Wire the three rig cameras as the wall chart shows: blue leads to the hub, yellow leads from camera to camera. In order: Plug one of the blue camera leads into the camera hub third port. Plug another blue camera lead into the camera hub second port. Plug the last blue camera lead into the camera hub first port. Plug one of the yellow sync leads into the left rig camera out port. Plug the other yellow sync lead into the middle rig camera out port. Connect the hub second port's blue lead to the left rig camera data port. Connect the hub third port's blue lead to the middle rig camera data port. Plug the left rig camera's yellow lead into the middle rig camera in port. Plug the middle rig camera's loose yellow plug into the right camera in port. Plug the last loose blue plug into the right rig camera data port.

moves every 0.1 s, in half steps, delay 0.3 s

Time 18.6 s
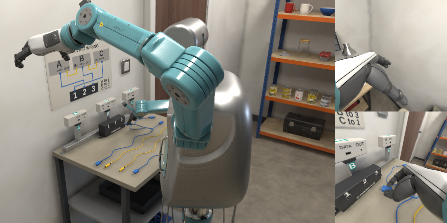C523 R452698664446582521536500593004t515533624i518559626m506545562e540649625 L421555460464564568589501545096t515512623i521394624m504394625e515546395

R479508521t503527489i505475488
R490500507502500501500t504530487i506472486
Rt502523491i504478490
Rt501515495i502485494
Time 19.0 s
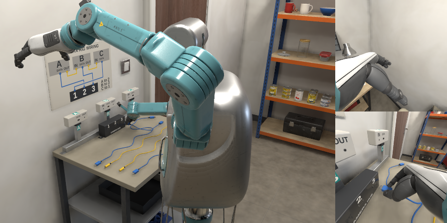C523 R447704677452582531554500584004t516533624i516558625m506545562e526653621 L421555460464564568589501545096t515512623i521394624m504394625e515546395

hold
Ri501485494
hold
hold
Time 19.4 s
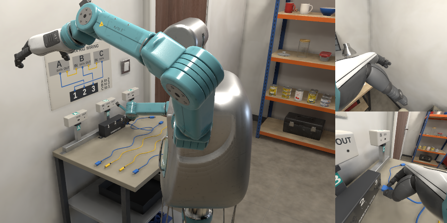C523 R446704678452582531554500584004t517533624i517559625m506545562e524654621 L421555460464564568589501545096t515512623i521394624m504394625e515546395

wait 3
R495502505500502500500
R490502507
R488502505
R491500504
R493500504
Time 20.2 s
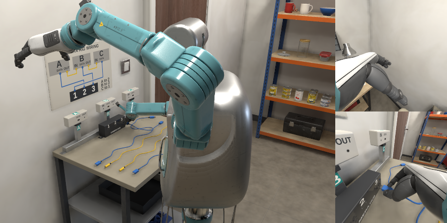C523 R446704678452582532555500584004t517533624i516559625m506545562e524654621 L421555460464564568589501545096t515512623i521394624m504394625e515546395

R493500504501502498500
R493500504501506498500
R491498504500506500500
Rt502516495i503483494
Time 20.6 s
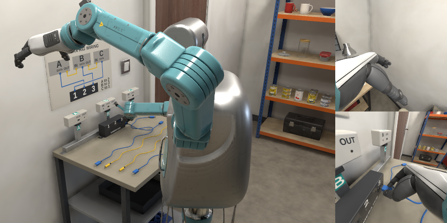C523 R444704679452582532555500584004t517533624i516559625m506545562e521654620 L421555460464564568589501545096t515512623i521394624m504394625e515546395

Rt503519493i504479492
Rt503522491i504476490
Rt504526490i505473488
Rt504528488i503470485
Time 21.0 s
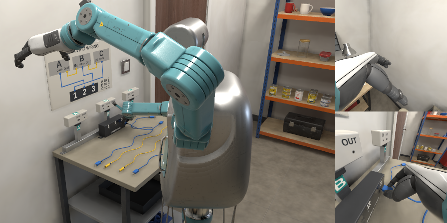C523 R443704679454582533558499582004t516533624i516559625m506545562e518654620 L421555460464564568589501545096t515512623i521394624m504394625e515546395

Rt505530486i505467483
Rt505531486i506468484
R495500503499502502500
R490500506498508501500
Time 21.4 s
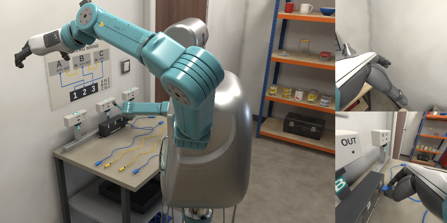C523 R443704680454582533558499582003t515534624i516559625m506545562e518654620 L421555460464564568589501545096t515512623i521394624m504394625e515546395

R486500506497512503500
R483502508497512503500
R482502505496514505500
R481500503495516505500
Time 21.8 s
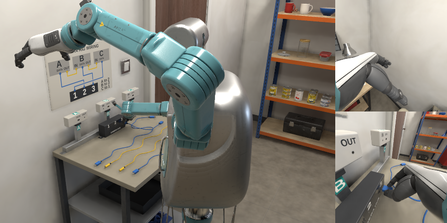C523 R443704680454582534560500580003t515534624i516559626m506545562e517654619 L421555460464564568589501545096t515512623i521394624m504394625e515546395

R482502505t510529487i506467483
R484502512497498503500
R489502509499496504500
R486502506499508504500t512529487
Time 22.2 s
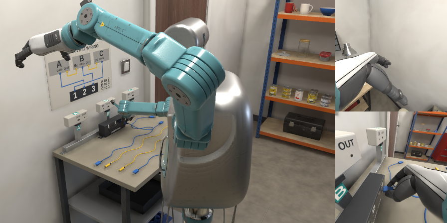C523 R442704680457583536568504573002t511535623i516560626m506545562e511654617 L421555460464564568589501545096t515512623i521394624m504394625e515546395

R482502505499512502500
R483502508499504502500t507530487
R485502508499496502500
hold
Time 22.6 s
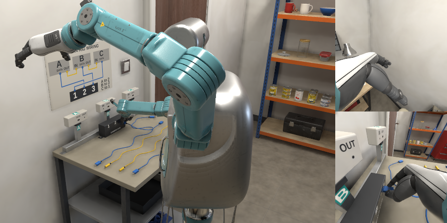C523 R441704681457583536570506571002t511535623i516559626m506545562e509654617 L422555460464564568589501545096t515512623i521394624m504394625e515546395

hold
hold
R495502503504494501500
R500502500506488500500
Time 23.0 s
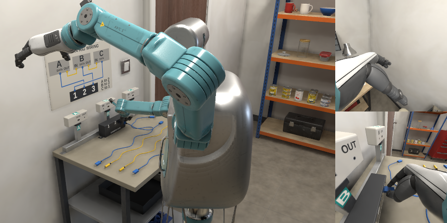C523 R440704681458583536571506570002t508536623i516560626m506545562e508653617 L421555460464564568589501545096t515512623i521394624m504394625e515546395

R504504499506486500500
R505502495504488499500
R505502497502492499500
Rt507527488i506470485
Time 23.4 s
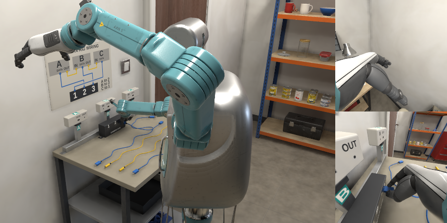C523 R440704681456582536567504574002t510535623i516560626m506545562e510654617 L421555460464564568589501545096t515512623i521394624m504394625e515546395

Rt507529487i506469484
Rt507530486i506468483
hold
R500500500t503516495i503483494
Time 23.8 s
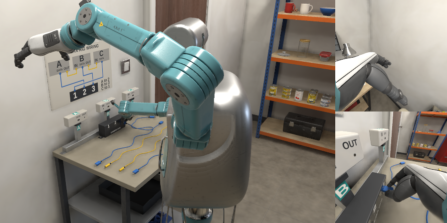C523 R441704681455582535564502577003t512534623i516559626m506545562e513654618 L421555460464564568589501545096t515512623i521394624m504394625e515546395

R495500503500504500500t499500500i499500500
R493500504t500499500i499501500
R493502502500502500500t501499500i499501500
R498502501t501498500i500501500
Rt501498500i500502500
R502498499500498500500t502493500i500507499m500499504
